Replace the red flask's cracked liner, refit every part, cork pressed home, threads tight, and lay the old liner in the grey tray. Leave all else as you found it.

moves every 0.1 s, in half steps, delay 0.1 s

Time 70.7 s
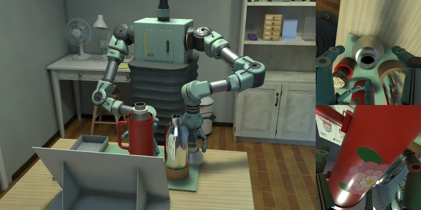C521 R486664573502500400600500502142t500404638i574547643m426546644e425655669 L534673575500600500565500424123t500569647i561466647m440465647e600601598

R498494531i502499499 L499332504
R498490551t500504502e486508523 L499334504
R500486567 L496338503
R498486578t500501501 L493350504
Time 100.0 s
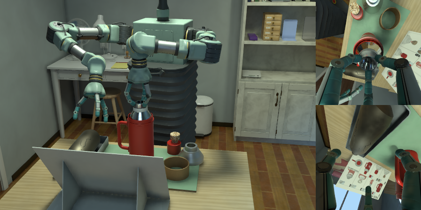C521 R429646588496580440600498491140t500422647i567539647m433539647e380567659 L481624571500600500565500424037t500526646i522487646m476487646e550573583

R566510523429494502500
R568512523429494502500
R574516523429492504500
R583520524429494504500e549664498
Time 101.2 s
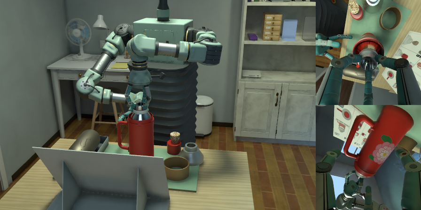C521 R478656597502501400600500502140t500422647i567539647m433539647e408635656 L481626571500600500565500424037t500526646i522487646m476487646e550575583

R542508508498500500500
R519502504
hold
hold
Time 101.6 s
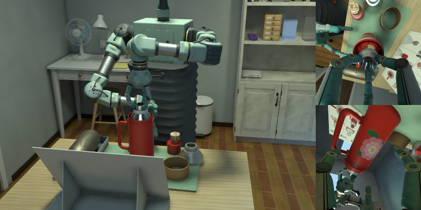C521 R486657598502500400600500502140t500422647i567539647m433539647e417641655 L481626571500600500565500424037t500526646i522487646m476487646e550575583

hold
hold
hold
R498498502
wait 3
Rt500496500i504502500m496502500 Lt500481492i476515487m525514487
Rt500487495i512507495m489506495 Lt500493498i491505497m509505497
R500496502t500485493i513508493m487508493 Lt500501500i501500500m499500500
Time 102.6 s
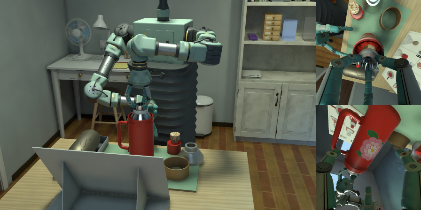C521 R486658598502500400600500502142t500419647i569540647m430540647e417641655 L481626571500600500565500424037t500526646i522486646m476486646e550575583

Ri510506493m490506493 L500494502t500502500i502499500m498499500
L505480503t500503500i503499500m498499500
L513462503t500504500i503498500m497498500
L538450506t500512500i511494500m490494500
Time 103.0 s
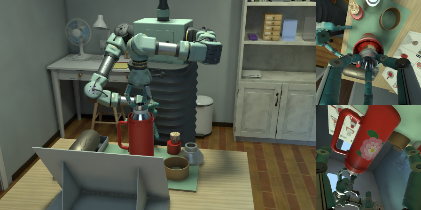C521 R486657598502500400600500502142t500406640i581547640m419547640e417641655 L482624571500600500565500424043t500529646i525485646m473485646e550575583

R500498500 L565452509t500520500i518490500m482489500
R500504490 L600466510t500526500i523487500m478487500
R501510473 L627482512t500528500i525486500m476486500
R501520447 L644494513t500523500i522487500m479488500
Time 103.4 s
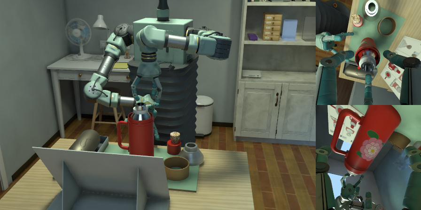C521 R486658597502500400600500502142t500406640i581547639m419547639e417641655 L493617572500600500565500424087t500552647i544475647m455474647e559570584

R503526426e517474464 L648506514t500515500
R501524418e522470459 L646528515
R501518424e522470461 L642554516
R500510433 L621590514
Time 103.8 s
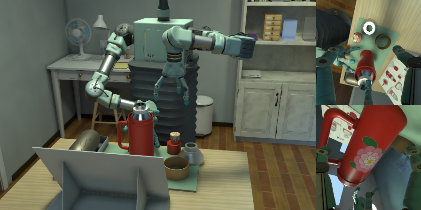C521 R486662585502500400600500502142t500406640i581547639m419547639e420638650 L518620574499600500565500424127t500572647i562464647m438464647e583571588

R500506439 L597618513
R500502451 L561640510
R499500465 L532648508
R498498482 L511644504
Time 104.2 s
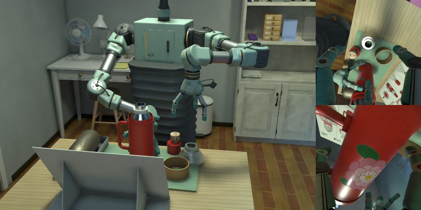C521 R486664575502500400600500502142t500406640i581547639m419547639e423634646 L533637575499600500565501424127t500572647i562464647m438464647e600582595

L503632504
R498498500 L501606504
L499576504
L498542502
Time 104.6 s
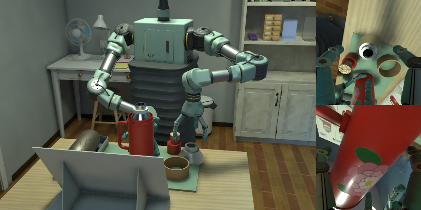C521 R486664573502500400600500502142t500406640i581547639m419547639e423633645 L535662575500600501565501424128t500572647i562464647m438464647e601594597

L498516502
hold
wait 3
L496496503
hold
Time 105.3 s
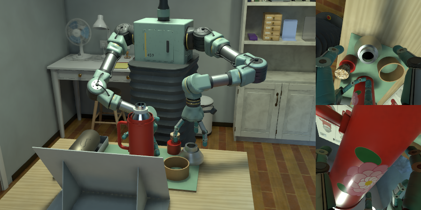C521 R486664573502500400600500502142t500406640i581547639m419547639e423633645 L535666575500600500565500424128t500572647i562464647m438464647e601597597

hold
hold
L498496502
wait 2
Rt500508504i496497503m504498503 L498502502
L498512502
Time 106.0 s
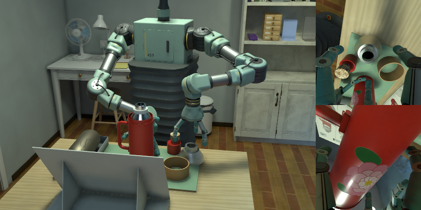C521 R486664573502500400600500502142t500406640i581547639m419547639e423633645 L534666575500600500565500424128t500572647i562464647m438464647e601597597

Rm504498503 L498534502
Rt500502502i497498503m504498503 L499554504
Rt500501501i497498503m504498503 L499574504
Rt500501501i496498503m504497503 L499582504
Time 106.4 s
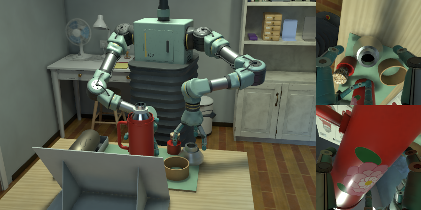C521 R486664573502500400600500502142t500413644i577544643m423545643e423633645 L534672575500600500565500424128t500572647i562464647m438464647e600600598

Rt500503502i494497504m504497503 L501582504
Rt500503502i494497503m505497503 L499574504
Rt500503502i494497502m505497502 L500554502
Rt500504501i494497501m505497501 L498534502
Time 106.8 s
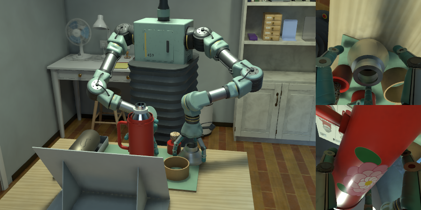C521 R486664573502500400600500502142t500416646i571541646m428541646e423633645 L534686576500600501565501424128t500572647i562464647m438464647e598608599

Rt500499499i496498500m505497500 L498514502
Ri497498500m504498500 L498504502
Ri497498500m504498500
Ri497498500m504498500
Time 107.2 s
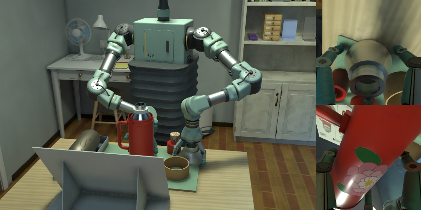C521 R486664573502500400600500502142t500416645i566539647m434538647e423633645 L534689575500600500565500424128t500572647i562464647m438464647e597610600

Ri497498500m504498500
Ri497498500m504498500
Ri496498500m499500500
Ri496497500
Ri496497500
R496496503i496497500
Ri495496500
hold
Ri495495501
Ri494495501
hold
Lt500493500i496502500m504502500
Ri494495501
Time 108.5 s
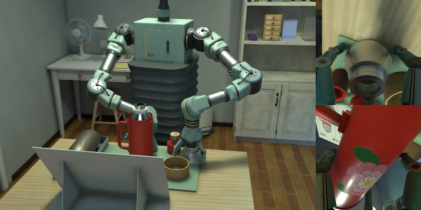C521 R486664573502500400600500502137t500415645i560536646m436537647e423633645 L534689575500600500565500424128t500572647i562464647m438464647e597610600

Li496502500
Li496503500m504502500
Rt500512504i490493502m508495502 Lm504502500
Rt500527506i471482500m528483502 Li496503500m504502500
Rt500542506i454472493m547473497 Lt500498500i496502500m504502500
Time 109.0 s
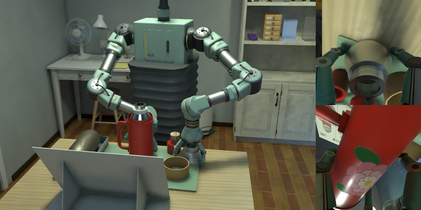C521 R486664573502500400600500502133t500417646i558536646m438536647e423633645 L534689575500600500565500424114t500565647i556468647m444467647e597610600

Rt500546504i451468489m549470493 Lt500497500i496502500m504502500
Rt500547503i457467486m544469489 Lt500497500i496502500m504502500
Rt500548501m535469489 Lt500497500i501500500m499500500
Ri468467487m529469490 Lt500497500
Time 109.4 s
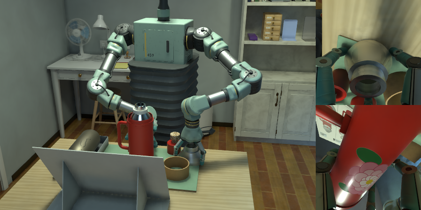C521 R486664573502500400600500502107t500419646i537535647m462535648e423633645 L534689575500600500565500424108t500562647i554469647m446469647e597610600

Ri469466487 Lt500495501i491505501m509505501
Rm528467490 Lt500480500i472516498m528516498
Lt500466496i455526490m545526490
L500488502t500462493i451528485m549528486
L500470502m548527486
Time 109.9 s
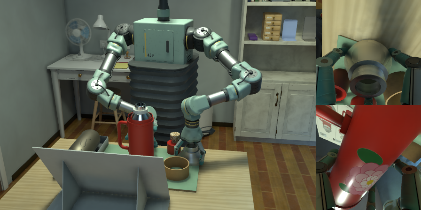C521 R486664573502500400600500502107t500420644i537536647m462536648e423633645 L534689575500600500565500424104t500560647i552471647m448471647e597610600

Ri470464487m527466490 L498438502
L498404502
L498374502500498500500
L498352502500494500500
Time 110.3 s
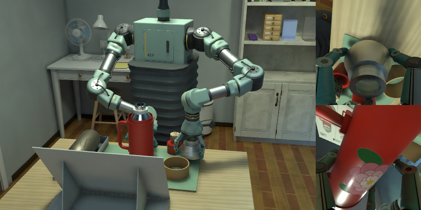C521 R486664573502500400600500502107t500419644i537536647m462536648e423633645 L534679575500600500565500424103t500559647i552470647m448470647e599606599

Rm526465490 L499342504500480500500
L499340504500458498500
L499340504502440498500
Ri471463487 L498340502502430500500
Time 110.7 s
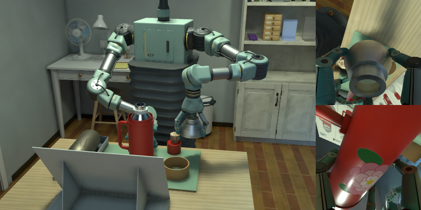C521 R486664573502500400600500502107t500419644i537536647m462535648e423633645 L534653575500600499575500434103t500559647i552470647m448470647e602594597

L493346504502426500500
Rm525465491 L484356501500424500500
L457382501500424500500
L426414497500424500500
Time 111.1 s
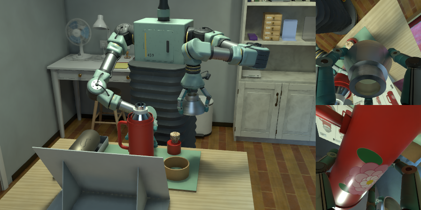C521 R486664573502500400600500502107t500419644i537535647m462535648e423633645 L533628575500600500596500472103t500559647i552470647m448470647e600583595

L395448495500426500500
L370472494500426500500
Rt500549503i472463487m524465491 L356488493500426500500
L350496494500424500500i452529485m548526486
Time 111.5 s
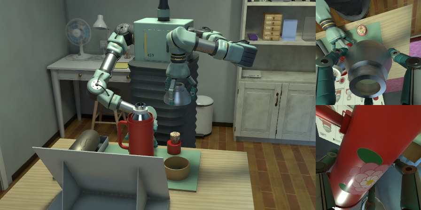C521 R486664573502500400600500502107t500419644i537535647m462535648e423633645 L516619574500600500599500515103t500559647i552470647m448470647e585579588

L352498494500424500500
Ri473463487m523464491 L358498495500424500500
L377496497500432500500
L405496497498444500500
